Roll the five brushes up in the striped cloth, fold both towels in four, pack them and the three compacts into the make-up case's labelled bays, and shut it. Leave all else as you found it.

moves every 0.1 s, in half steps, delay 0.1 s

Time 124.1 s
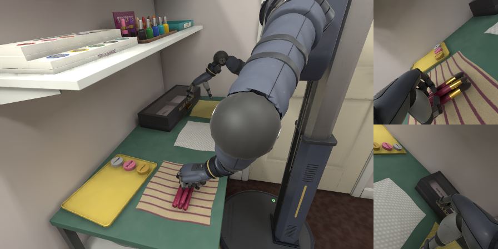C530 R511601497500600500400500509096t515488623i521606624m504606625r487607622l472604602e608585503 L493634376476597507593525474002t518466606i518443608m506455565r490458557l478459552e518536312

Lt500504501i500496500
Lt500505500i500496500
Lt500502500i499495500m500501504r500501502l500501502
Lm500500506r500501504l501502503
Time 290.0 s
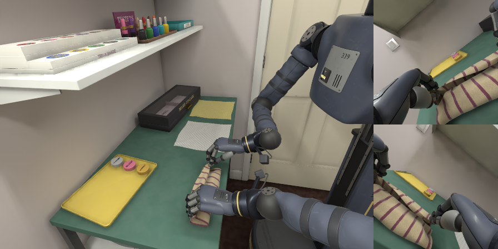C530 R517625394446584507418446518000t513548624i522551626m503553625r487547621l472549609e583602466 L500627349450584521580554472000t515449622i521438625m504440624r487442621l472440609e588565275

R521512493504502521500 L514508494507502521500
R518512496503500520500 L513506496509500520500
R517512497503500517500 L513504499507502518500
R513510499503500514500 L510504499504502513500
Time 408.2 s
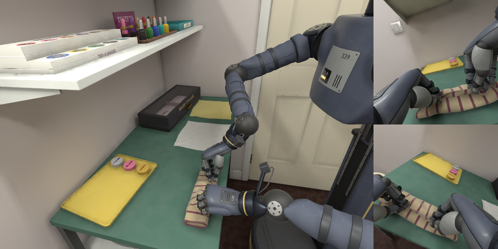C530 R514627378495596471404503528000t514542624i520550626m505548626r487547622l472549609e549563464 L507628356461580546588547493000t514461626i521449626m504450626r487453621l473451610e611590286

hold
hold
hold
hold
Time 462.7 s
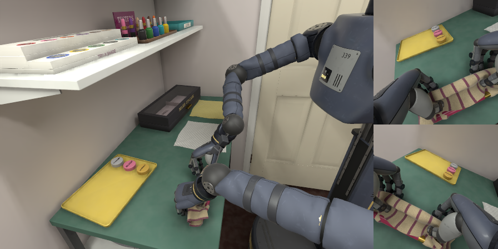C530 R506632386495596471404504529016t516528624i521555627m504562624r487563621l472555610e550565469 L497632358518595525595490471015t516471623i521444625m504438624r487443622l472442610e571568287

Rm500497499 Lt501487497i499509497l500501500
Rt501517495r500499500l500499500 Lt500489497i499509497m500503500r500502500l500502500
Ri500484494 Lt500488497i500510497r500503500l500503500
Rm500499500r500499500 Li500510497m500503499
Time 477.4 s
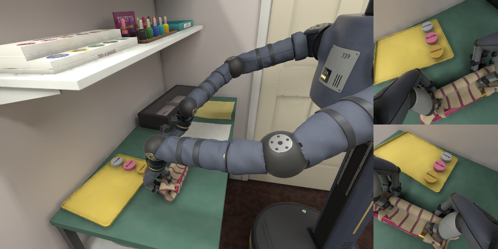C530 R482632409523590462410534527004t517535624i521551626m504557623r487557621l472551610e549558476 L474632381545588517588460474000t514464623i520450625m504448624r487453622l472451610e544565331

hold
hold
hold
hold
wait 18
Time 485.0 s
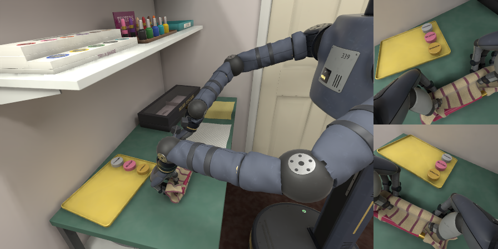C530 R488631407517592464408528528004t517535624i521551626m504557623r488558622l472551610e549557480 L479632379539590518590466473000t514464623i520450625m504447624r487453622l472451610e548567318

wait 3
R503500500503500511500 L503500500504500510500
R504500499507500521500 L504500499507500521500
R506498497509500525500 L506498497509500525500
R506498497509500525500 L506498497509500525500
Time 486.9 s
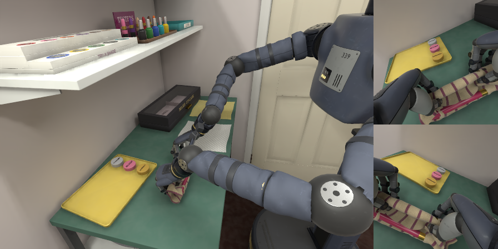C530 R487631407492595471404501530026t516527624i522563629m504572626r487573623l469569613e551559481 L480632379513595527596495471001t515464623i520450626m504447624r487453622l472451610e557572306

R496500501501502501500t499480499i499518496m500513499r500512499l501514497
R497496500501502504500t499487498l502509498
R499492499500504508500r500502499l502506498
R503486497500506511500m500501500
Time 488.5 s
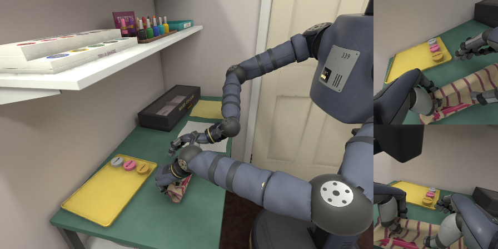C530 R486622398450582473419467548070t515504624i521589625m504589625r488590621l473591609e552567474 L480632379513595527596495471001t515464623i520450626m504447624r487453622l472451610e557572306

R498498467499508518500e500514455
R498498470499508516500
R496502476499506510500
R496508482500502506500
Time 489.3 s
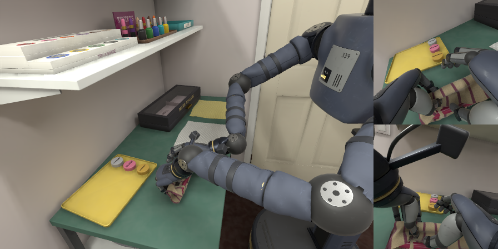C530 R485622388437574477428455553070t515504624i521589625m504589625r488590621l473591609e553572459 L480632379513595527596495471001t515464623i520450626m504447624r487453622l472451610e557572306

R500504492
hold
hold
R500500500
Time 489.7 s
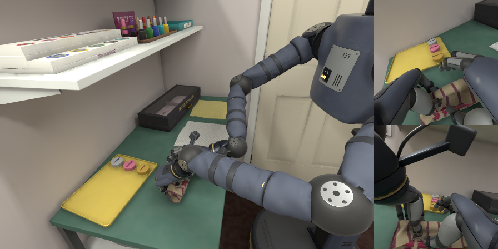C530 R484623386436573477429454553070t515504624i521589625m504589625r488590621l473591609e553573456 L480632379513595527596495471001t515464623i520450626m504447624r487453622l472451610e557572306

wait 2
R506496503503502500500 L501500493
R516490504506502500500 L501498482
R520486506506500500500 L503498475
R521484504507500499500e493488507 L504496473
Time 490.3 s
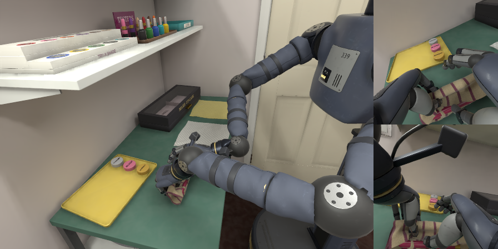C530 R487621387436574480429453552070t515504624i521589625m504589625r488590621l473591609e553573458 L480631375513595527596495471000t515464623i520450626m504448624r487453622l472451610e558571304

R521484504507502499500 L503496475
R521484504507500499500 L501496473t502485495
R525488506508500497500 L507496473t501490497i500509496m501500500
R533492507511500497500 L514498472t501494499i500507498m500499501
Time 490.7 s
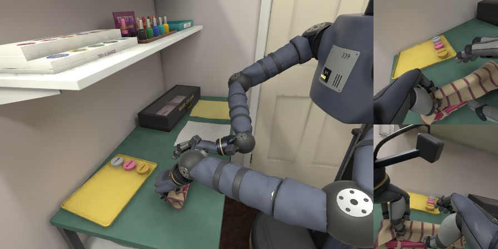C530 R491619388436576484429451550070t515504624i521589625m504589625r488590621l473591609e552571459 L481631371513595527596495471000t515464623i520450626m504448624r487453622l472451610e559571301

R540496505514500494500 L517500472
R540498505514500494500 L518500470t501492498e517490472
R537498505514500494500e496494496 L518500470t501489497i499508497m500501500e517488472
R535498507516500496500 L517500472t501487496m500501499
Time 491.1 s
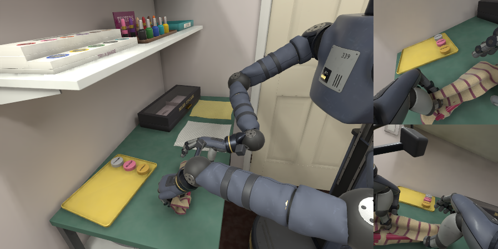C530 R499618390439579491427449546070t515504624i521589625m504589625r488590621l473591609e552571460 L484631364513596527596495471003t515467624i521451625m504447625r487453622l472451610e563569296

R530500504514500494500 L514502477
R523504503510500496500 L510502484t501487496i500508497m500501499
R517506503508500497500 L508504489
R516508504508500497500 L507504490
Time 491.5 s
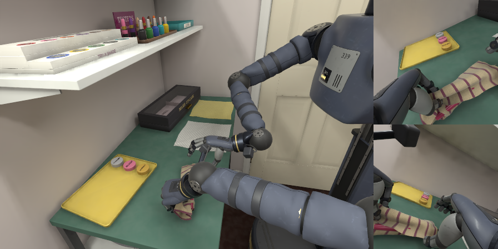C530 R505618391442581498425447541070t515504624i521589625m504589625r488590621l473591609e552570459 L487631360513595527596495471002t515466624i521451625m504447624r487453622l472451610e566568291

R516508504510500496500 L507504490
R516506501510500496500 L507504490t501486496i498509496
R511504500 L504504493t501484495i498510496m500502499
R504502501503500500500 Lt501484494i498511495
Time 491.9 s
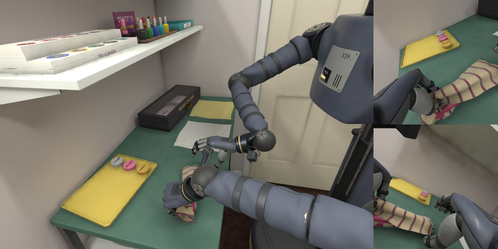C530 R509620392444583504424447537070t515504624i521589625m504589625r488590621l473591609e552571458 L488632358513595527596495471000t516464624i522450626m504447624r487453622l472451610e567568290

Lt501485495
hold
hold
hold
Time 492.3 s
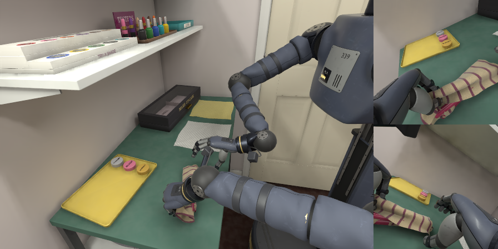C530 R509620392444583504424446537070t515504624i521589625m504589625r488590621l473591609e552571458 L488632358513595527596495471000t516463624i522449626m504448624r487453622l472451610e568568290

hold
hold
hold
hold
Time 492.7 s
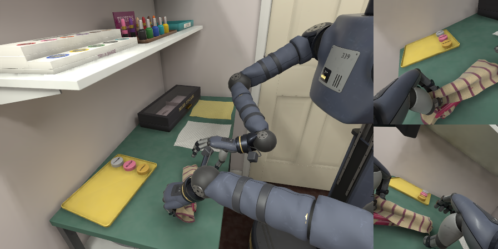C530 R508620392444583504424446537070t515504624i521589625m504589625r488590621l473591609e552571458 L488632358513595527596495471000t516463624i522449626m504448624r487453622l472451610e567568290

hold
hold
hold
hold
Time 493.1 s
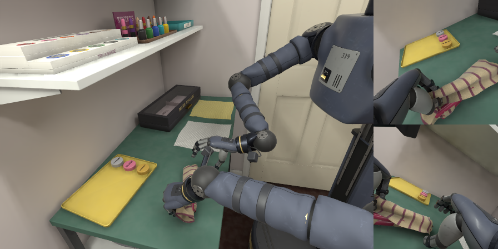C530 R508620392444583504424446537070t515504624i521589625m504589625r488590621l473591609e552571458 L488632358513595527596495471000t516463624i522449626m504448624r487453622l472451610e567568290

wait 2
L499498501500502503500t500490496i498508497m500498500r500497501l499497501
L496498501501502504500t499506500i500492501m500485502r499485502l496486503
L494498500t499524501i500471501m500471502r499468502l498469502
L494500500500500503500t499530501i500467500m500469501r499466500l501467499
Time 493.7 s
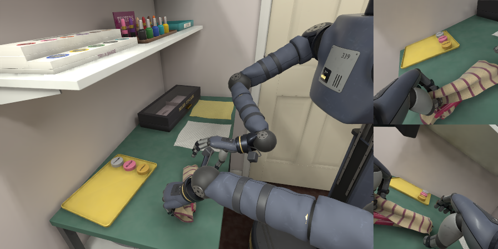C530 R509620392444583504424446537070t515504624i521589625m504589625r488590621l473591609e552571458 L488632358512595527596497471016t516468624i522441627m504434626r486439624l469437613e568568290

L494500503t500531500i499475499r501478499l503475497
L496500501t499523498i499486498r502491498l503490498
L494498503501500501500t499515498r501494498l501495498
L494498500t499501500l501496499
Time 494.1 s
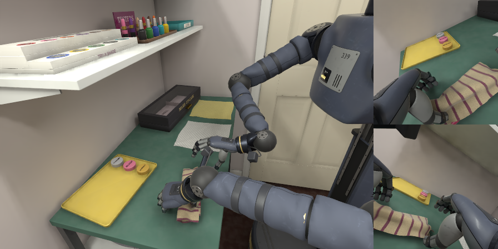C530 R508620392444583504424446537070t515504624i521589625m504589625r488590621l473591609e552571458 L487632358511596527595498470070t515499624i521415626m504413625r487417622l472414610e567568290

L499492499501498507500t500494501l500496499
L501484499504498513500t500492501
L504482499504498516500
L506482497504498516500
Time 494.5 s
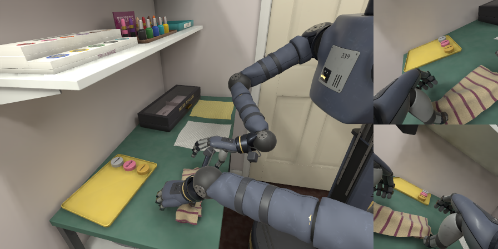C530 R509620392444583504424446537070t515504624i521589625m504589625r488590621l473591609e552571458 L486629358503595530596506472067t515495624i521413625m504413625r487412621l472410609e570569288

L508480494504496518500
L511480489503496520500
L513480487502498521500
L513480487502498521500
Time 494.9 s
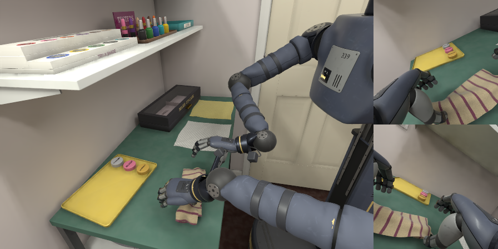C530 R508620392444583504424446537070t515504624i521589625m504589625r488590621l473591609e552571458 L487625357491594531595518474066t515494624i521413625m504413625r487412621l472410609e574569285

L513480487504498521500
L513482484504498521500
L514486483502496521500
L515492482500496520500
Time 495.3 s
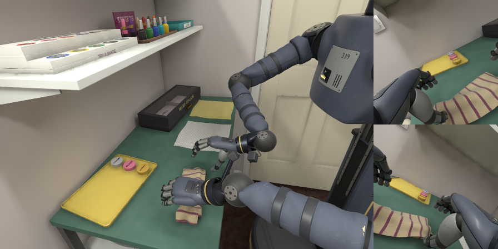C530 R508620392444583504424446537070t515504624i521589625m504589625r488590621l473591609e552571458 L489621353475591533591534476066t515494624i521413625m504413625r487412621l472410609e582571280

L517494483502496521500
L518494482502496521500
L521496482502496521500
L518496482500496520500
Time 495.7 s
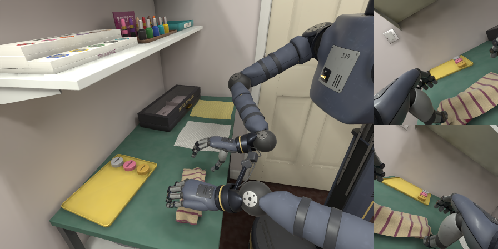C530 R508620392444583504424446537070t515504624i521589625m504589625r488590621l473591609e552571458 L492619349460586533585547479066t515494624i521413625m504413625r487412621l472410609e593576279

L511500489500496511500
L504500496
R500500500
hold
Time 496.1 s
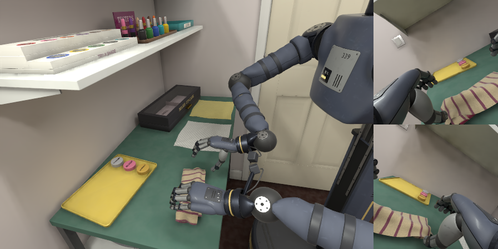C530 R508620392444583504424446537070t515504624i521589625m504589625r488590621l473591609e552571458 L494619347454583532582553481066t515494624i521413625m504413625r487412621l472410609e600581280

R501502499t500504500i500496500m500496500r500496500l500497501 L501502499501500501500t500495500i500505500m500504500r500505500l500503500
R507506496499502507500i500498500m500499500 L510510496504500507500i500503500m500501500l500505500
R510512493497504514500t500509500i500495500m500497500 L520520494506498511500t501490500i500505500m500503500
R511516491496504518500t500502500i500499500m500499500 L525526491506496514500t500498500i500501500m500501500
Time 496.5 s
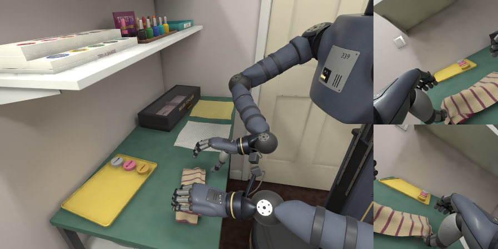C530 R509621391441581505426444538064t515508624i521587625m504587625r488587621l473588610e552572457 L495620347451581534581556482060t515490624i521416625m504415625r487417621l472414609e602583281

R511518491496502518500t500508500i500495500m500496500 L524526490506496514500t500493500i500505500m500503500
R508518491496502516500t500497500i499500500m500499500l499502499e520528483 L518526493507498513500t500502500i500501500
R506518491496504513500i500501500e523532486 L513524496507498510500i500500501
R506518491497504511500i500502500e523532486 L510524496506498508500i500498500
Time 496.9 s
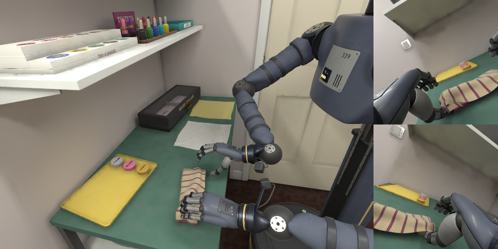C530 R511624389432573504434437541057t515512625i521584625m504585625r488586621l473587610e556577453 L500625345443574537575565487053t515486624i521419625m504418625r487417621l472415609e614592288

R506518491497502511500e521526487 L510522496504498507500
Rl500503499e513516493 L506514497
R501504499
hold
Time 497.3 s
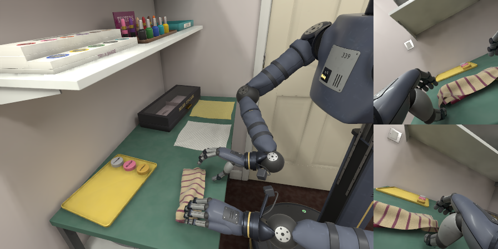C530 R511627388427569504439434543062t515508624i521585625m504585625r488586621l473586610e560583450 L501629344440571538573568489056t515488624i521418625m504418625r487417621l472415609e620598294

hold
R494504494501490499500e503504511 L496502501
R490506487503480500500e504508521 L490504501
R487508487503478500500e507510527 L489504503
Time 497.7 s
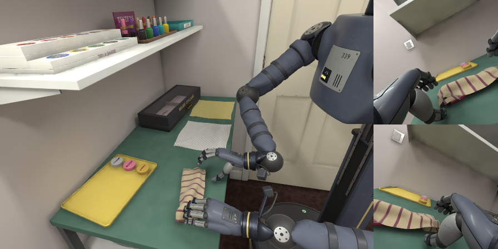C530 R511627387428569501437434540062t515508624i521585625m504585625r488586621l473586610e560583451 L500629344440571538573568489056t515488624i521418625m504418625r487417621l472415609e619598294

R487508487503476500500e507510527 L489504503
R489508486503476500500 L490504501
R489508486501478499500 L490502501
R486504492500486500500 L489500503
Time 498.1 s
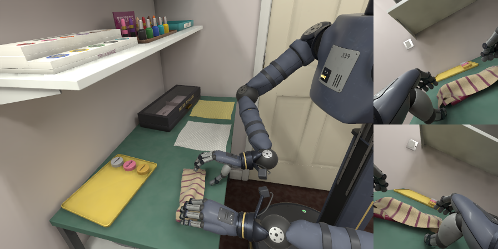C530 R508629384429569490431433527062t515508624i521585625m504585625r488586621l473586610e561584456 L498630345440571538573568489056t515488624i521418625m504418625r487417621l472415609e617598295

R484502499500494500500 L487500504
R483502500500498500500 L487500504
R482502502500498500500 L487502504
R484502501 L487502504
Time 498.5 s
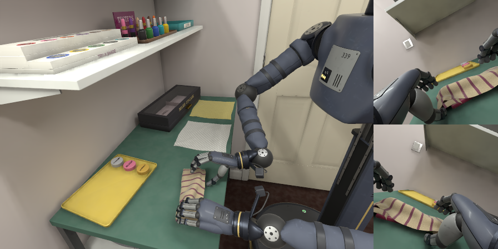C530 R505630383430570487429433524061t515509624i521585625m504585625r488586621l473586610e560583458 L495630346440571538573568489056t515488624i521418625m504418625r487417621l472415609e614598295

R484502501t499499500 L487500504
R482504502 L486500506
R483504500500498500500 L487502504
R489502500
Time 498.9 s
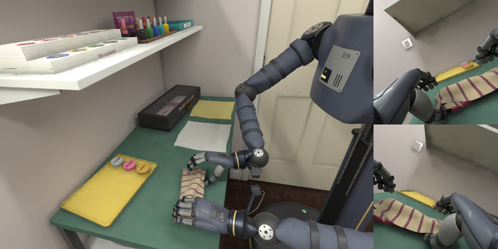C530 R502630383430570486429433523061t515509624i521585625m504585625r488586621l473586610e559582458 L493630347440571538573568489056t515488624i521418625m504418625r487417621l472415609e612599296

Rt499498500 L496500501
hold
Rt499498500
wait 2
R496498501t499498500 L497496497
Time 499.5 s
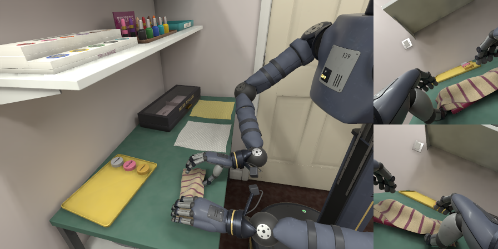C530 R501630383430570485429433522061t515509624i521585625m504585625r488586621l473586610e559582458 L492630347440571538573568489056t515488624i521418625m504418625r487417621l472415609e610599296

R493494501 L496490496
R492492503t499498500 L494486497
R493490501t501500500 L496486499
R494488500t501501500 L497486500
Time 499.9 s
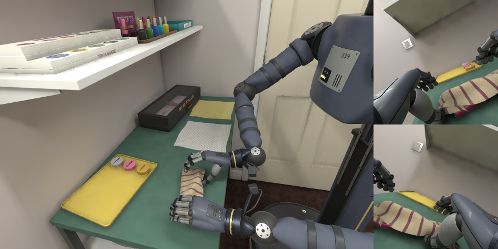C530 R499628383430570486429433523063t514507624i521585625m504585625r488586621l473586610e559581459 L491628346440571538573568489056t515488624i521418625m504418625r487417621l472415609e610598295

R494486500e492488500 L497484500
R493486501 L497484500
R493486501 L497484500
R492486503 L496484501
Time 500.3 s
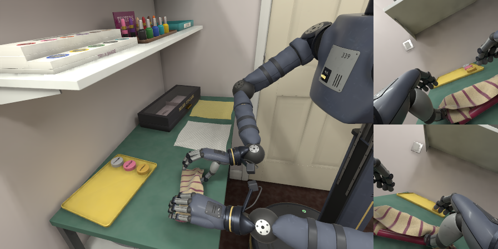C530 R498626383430570486429433523063t515508624i521585625m504585625r488586621l473586610e557579459 L491625346440571538573568489056t515488624i521418625m504418625r487417621l472415609e609596293

R493488501 L496486501
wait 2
R500498500
hold
Rt500505500i500495500m500495500r500495500l499499499 Lt500495500i500505500m500505500r500505500l500506500
